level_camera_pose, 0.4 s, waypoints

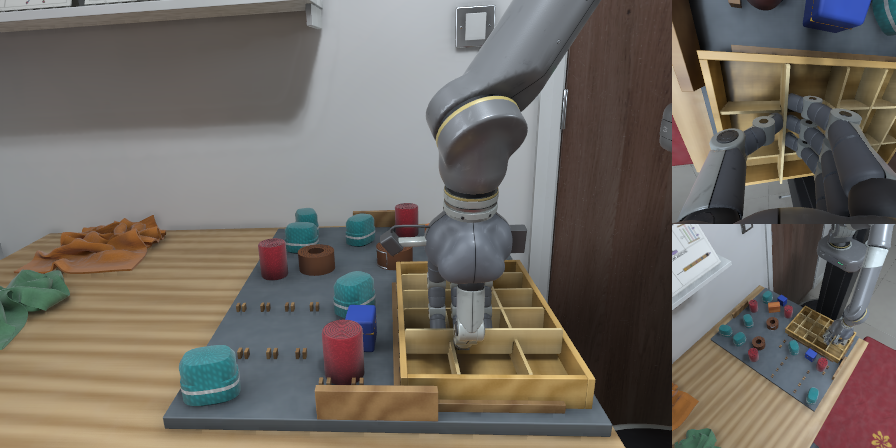R 145 350 590, 2 98 19, 9 -19 98, 0, tips 0 -12 175, 30 9 177, 0 10 177, -30 10 177. Camera 423, -2 31 95, 100 6 0
R536587398502598519509481598000t500500500i500500500m500500500r500500500

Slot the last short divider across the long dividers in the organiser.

R536591397501598518509482598000t500527485i500487494m500488495r500487494
